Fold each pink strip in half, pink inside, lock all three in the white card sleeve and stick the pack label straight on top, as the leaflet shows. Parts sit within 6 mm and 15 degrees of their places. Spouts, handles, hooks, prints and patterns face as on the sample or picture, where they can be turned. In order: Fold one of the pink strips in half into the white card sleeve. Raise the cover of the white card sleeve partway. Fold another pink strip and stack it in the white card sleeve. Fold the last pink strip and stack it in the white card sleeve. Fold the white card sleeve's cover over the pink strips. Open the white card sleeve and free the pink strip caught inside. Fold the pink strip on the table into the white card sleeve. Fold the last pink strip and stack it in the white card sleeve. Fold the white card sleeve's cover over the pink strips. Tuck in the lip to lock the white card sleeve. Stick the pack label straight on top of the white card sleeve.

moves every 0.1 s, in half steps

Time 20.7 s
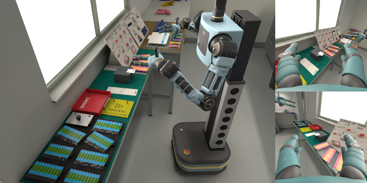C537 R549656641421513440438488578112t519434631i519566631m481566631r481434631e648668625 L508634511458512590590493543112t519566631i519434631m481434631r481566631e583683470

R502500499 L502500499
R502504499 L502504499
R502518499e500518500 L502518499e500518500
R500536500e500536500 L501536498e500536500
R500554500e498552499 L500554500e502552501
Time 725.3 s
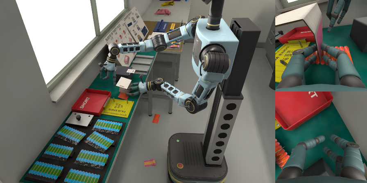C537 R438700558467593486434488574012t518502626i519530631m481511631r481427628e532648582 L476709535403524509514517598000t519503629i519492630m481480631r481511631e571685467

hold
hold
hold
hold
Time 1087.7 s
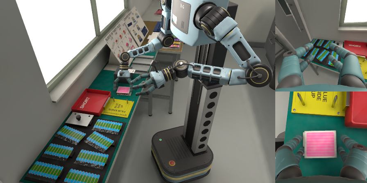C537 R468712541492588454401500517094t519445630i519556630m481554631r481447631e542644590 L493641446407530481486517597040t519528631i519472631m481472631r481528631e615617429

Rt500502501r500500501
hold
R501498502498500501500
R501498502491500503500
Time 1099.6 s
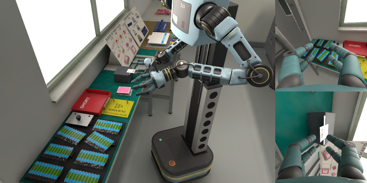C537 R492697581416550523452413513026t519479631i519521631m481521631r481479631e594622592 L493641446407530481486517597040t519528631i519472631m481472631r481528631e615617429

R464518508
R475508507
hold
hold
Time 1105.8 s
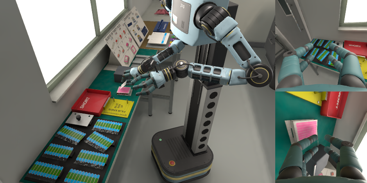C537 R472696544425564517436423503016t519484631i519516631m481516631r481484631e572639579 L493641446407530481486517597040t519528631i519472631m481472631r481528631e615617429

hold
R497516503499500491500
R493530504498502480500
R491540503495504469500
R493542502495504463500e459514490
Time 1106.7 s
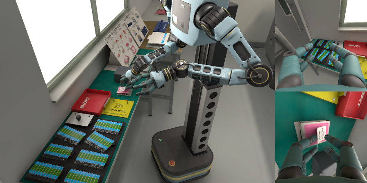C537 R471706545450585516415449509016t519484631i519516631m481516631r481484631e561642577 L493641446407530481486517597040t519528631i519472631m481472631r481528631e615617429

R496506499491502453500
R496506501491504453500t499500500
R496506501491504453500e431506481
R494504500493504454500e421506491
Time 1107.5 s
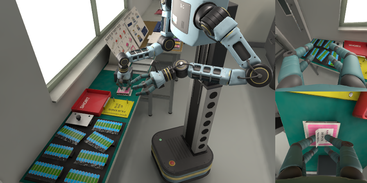C537 R470708544501600509401500515016t518484631i519516631m481516631r481484631e539643570 L493641446407530481486517597040t519528631i519472631m481472631r481528631e615617429

R498506501495502469500
R502512501
hold
Rt500501499
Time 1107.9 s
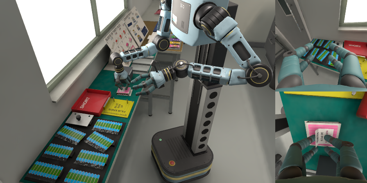C537 R470709545514599506402513516016t519483631i519515630m481516631r481484631e532642568 L493641447407530481486517597040t519528631i519472631m481472631r481528631e615617429

Ri500501502
hold
Rt500503499i500499500m500496498r500505498
Rt500507498i500492498m500489496r500511496
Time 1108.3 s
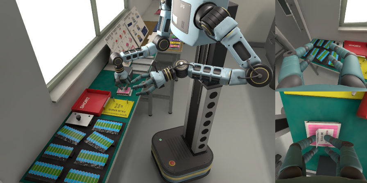C537 R470709544514599505402513516015t518484630i519515630m481516631r481484631e532642568 L493641447407530481486517597040t519528631i519472631m481472631r481528631e615617429

Rt500491501i500501500m500501500r500495500
Rt500490502i500502501r500493502
Rt500489502m500506502r500492502
Rt500489501i500504502r500493501
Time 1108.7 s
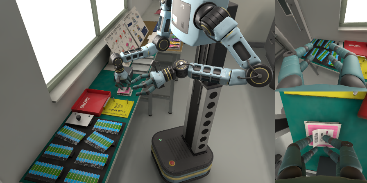C537 R470709544515599506402514516017t518478631i519511628m481514630r481483631e532642568 L493641446407530481486517597040t519528631i519472631m481472631r481528631e615617429

Rt500490501r500494501
Rt500491500r500494501
Rt500492499r500494500
hold
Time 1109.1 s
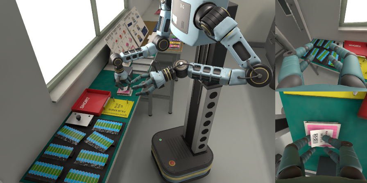C537 R470709544515599506402514516025t518469632i519510627m481514630r481476632e532642568 L493641446407530481486517597040t519528631i519472631m481472631r481528631e615617429

Rt500496499i500503501r500495500
R503506503i500502501r500494500
Rr500494500
Ri500501501r500494500
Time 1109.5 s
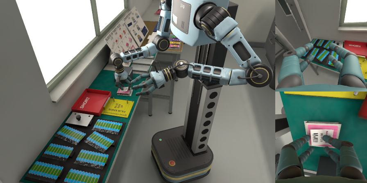C537 R470709544515599506402514516030t518465631i519511627m481515630r481470631e532642568 L493641446407530481486517597040t519528631i519472631m481472631r481528631e615617429

Rr500494500
Ri500501501r500494500
Rt500489501r500493500
Rt500488500r500492500
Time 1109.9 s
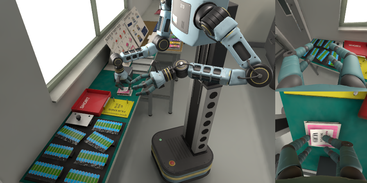C537 R470709544515599506402514516031t518463631i519511627m481515630r481464631e532642568 L493641446407530481486517597040t519528631i519472631m481472631r481528631e615617429

Rt500489500r500492500
Rt500494500r500492500
Rt500497500r500492500
hold
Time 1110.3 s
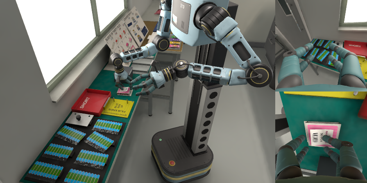C537 R470709544515599506402514516043t518452631i519511627m481515630r481455632e532642568 L493641446407530481486517597040t519528631i519472631m481472631r481528631e615617429

hold
hold
hold
hold
R505492504500500506500t500512500i500508504m500499501r500511500
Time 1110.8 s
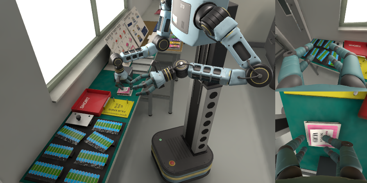C537 R470709544515599506402514516043t518451631i519511627m481515630r481452631e532642568 L493641446407530481486517597040t519528631i519472631m481472631r481528631e615617429

R507482504498500514500
R509474505496500522500t500512500
R513474506494500525500t500512500r500511499
Rt500512500r500511499
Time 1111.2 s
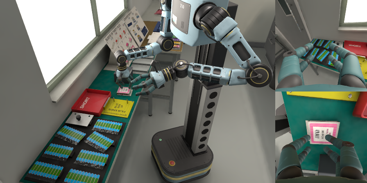C537 R471706545505600504401504516037t518465631i519518631m481514631r481463631e539643570 L493641446407530481486517597040t519528631i519472631m481472631r481528631e615617429

R507492504499500510500t500512500r500512500
Rt500512500r500512500
Rt500512500r500512500
Rt500505500r500512500
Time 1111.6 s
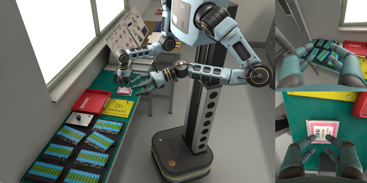C537 R471705545501600503401500516020t518482631i519518631m481514631r481478631e542643571 L493641446407530481486517597040t519528631i519472631m481472631r481528631e615617429

Rt500506500r500505500
Rr500505500
Rt500503499i500496499m500497499r500502499
Rt500506498i500489497m500491497r500509497
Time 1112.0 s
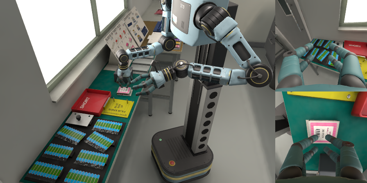C537 R472705545501600503401500516015t518486631i519517631m481513631r481484631e542643571 L493641446407530481486517597040t519528631i519472631m481472631r481528631e615617429

R501502502t500502499i500497499m500498499r500503499
R504512501496506501500t500506498i500493497m500493497r500508497
R506524502493510502500t500498501i500502501m500505501r500498501
R506530502m500505502r500498502
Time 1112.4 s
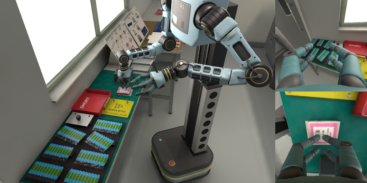C537 R472707545500600501402500519007t518489630i519512629m481509629r481489629e543644571 L493641446407530481486517597040t519528631i519472631m481472631r481528631e615617429

R504528501496506501500
R504520501
R502510501i500501501
R501502502t500498501
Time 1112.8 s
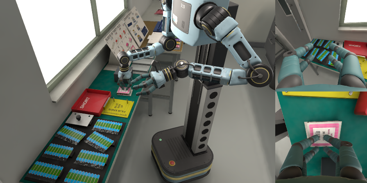C537 R472709545500600500402500521010t518488630i519514630m481513631r481487631e543643571 L493641446407530481486517597040t519528631i519472631m481472631r481528631e615617429

R501494498m500501500
R499494483t501497501
R497496468i500501501
R497504470t500499500
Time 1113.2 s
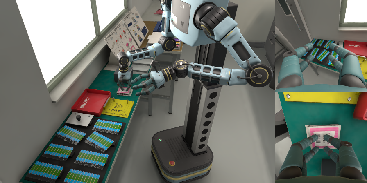C537 R472709541500600500402500521013t519485631i519514631m481514631r481486631e542643570 L493641446407530481486517597040t519528631i519472631m481472631r481528631e615617429

R499512483t500501500
R499512496
Rt500501500
R502504501
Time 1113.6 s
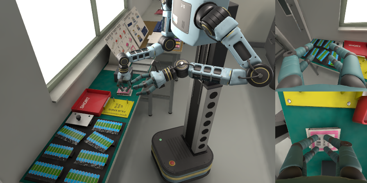C537 R471709540500600500402500521012t519486631i519514631m481514631r481487631e541643568 L493640447407530481486517597040t519528631i519472631m481472631r481528631e615617429

R498496501r500499500
R484494504i500500499
R470496508
R472504508i500500499
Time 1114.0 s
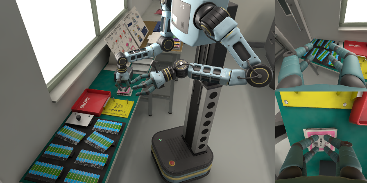C537 R468709540500600500402500521012t519486631i519514631m481514631r481486631e539643568 L493641446407530481486517597040t519528631i519472631m481472631r481528631e615617429

R483512507i500500501
R494514505i500500501
R499510504
R499504504r500501500
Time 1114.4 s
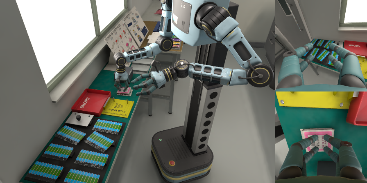C537 R467709541500600500402500520012t519486631i519514631m481514631r481485631e537642568 L493640446407530481486517597040t519528631i519472631m481472631r481528631e615617429

R499496504
R499494504
Ri500501500
hold
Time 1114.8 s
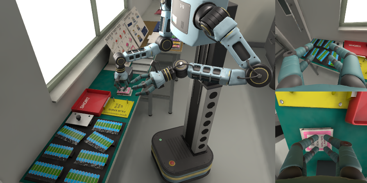C537 R467709541500600500402500521012t519486631i519514631m481514631r481486631e537643568 L493641446407530481486517597040t519528631i519472631m481472631r481528631e615617429

hold
hold
hold
R502482501501498511500t500488500i500512500m500512500r500488500
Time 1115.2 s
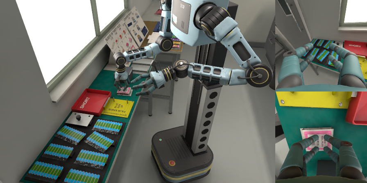C537 R467708541500600500402500521012t519486631i519514631m481514631r481486631e537643568 L493641446407530481486517597040t519528631i519472631m481472631r481528631e615617429

R504462501504498520500t500476500i500524500m500524500r500476500
R515444500507498533500t500467500i500532500m500533500r500467500
R526432497509498540500
R541430496509498547500
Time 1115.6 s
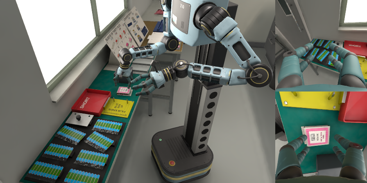C537 R469699541481598504404481519073t519454632i519543632m481544631r481456632e547643570 L493641446407530481486517597040t519528631i519472631m481472631r481528631e615617429

R550432492509498547500
R548444492507498540500
R540458493505500531500
R524474497i500501500
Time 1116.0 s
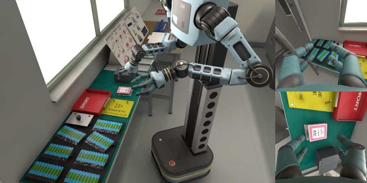C537 R475691539462592507409461517079t519452631i519547631m481548631r481452631e562642575 L493641446407530481486517597040t519528631i519472631m481472631r481528631e615617429

R511488499501500509500
R504496501
hold
hold
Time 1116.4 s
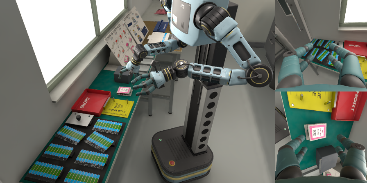C537 R477689539459591508411458517080t519452631i519548631m481548631r481452631e564641576 L493641446407530481486517597040t519528631i519472631m481472631r481528631e615617429

hold
hold
hold
hold
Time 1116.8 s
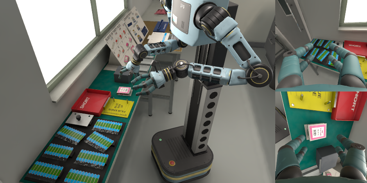C537 R477689539459591508411458517080t519452631i519548631m481548631r481452631e564641576 L493641446407530481486517597040t519528631i519472631m481472631r481528631e615617429

hold
hold
hold
hold
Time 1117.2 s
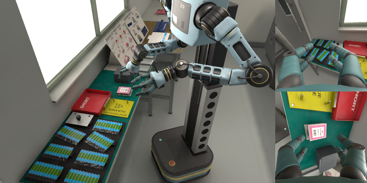C537 R477689539459591508411458517080t519452631i519548631m481548631r481452631e564641576 L493641446407530481486517597040t519528631i519472631m481472631r481528631e615617429

done
